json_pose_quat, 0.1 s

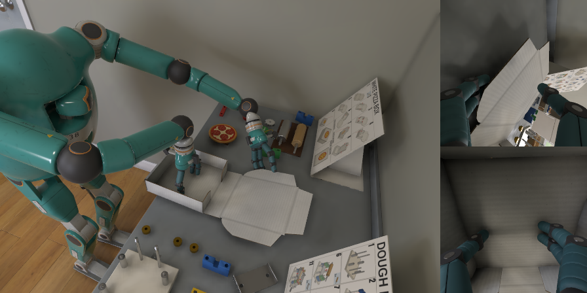R 510 48 21, 9 1 -100, 3 100 1, 82, tips 0 -51 146, 12 48 146, -12 48 146. L 756 170 59, 55 -60 -58, 39 -43 81, 80, tips 0 50 146, 12 -48 147, -12 -48 147. Base. Camera 790 -546 798, -21 70 -68, 94 34 7
{"right": {"position": [0.510, 0.048, 0.021], "rotation": [0.043, 0.017, 0.999, 0.005], "gripper": 0.082, "thumb": [0.000, -0.051, 0.146], "index": [0.012, 0.048, 0.146], "middle": [-0.012, 0.048, 0.146]}, "left": {"position": [0.756, 0.170, 0.059], "rotation": [0.427, 0.828, 0.324, 0.166], "gripper": 0.080, "thumb": [0.000, 0.050, 0.146], "index": [0.012, -0.048, 0.147], "middle": [-0.012, -0.048, 0.147]}, "base": [0.000, 0.000, 0.000]}

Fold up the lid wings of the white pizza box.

{"right": {"position": [0.510, 0.047, 0.012], "rotation": [0.044, 0.017, 0.999, 0.004], "gripper": 0.063, "thumb": [0.000, -0.042, 0.146], "index": [0.012, 0.041, 0.147], "middle": [-0.012, 0.041, 0.146]}, "left": {"position": [0.750, 0.169, 0.078], "rotation": [0.425, 0.838, 0.296, 0.170], "middle": [-0.012, -0.047, 0.147]}}
